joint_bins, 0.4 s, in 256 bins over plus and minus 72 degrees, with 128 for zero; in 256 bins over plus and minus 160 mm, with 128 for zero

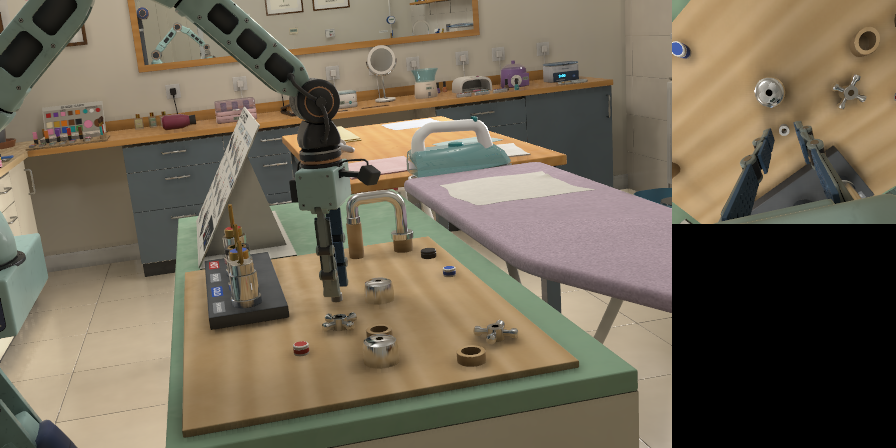R joints -2 39 1 97 -1 43 30, 552 24 47, 1 0 -100, -44 -90 0, 38. Torso joints 377. Base. Camera 365 -1171 436, 16 96 -24, 98 -19 -10

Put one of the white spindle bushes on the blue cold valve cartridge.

128 130 128 128 128 126 128 70 128 128 128 128
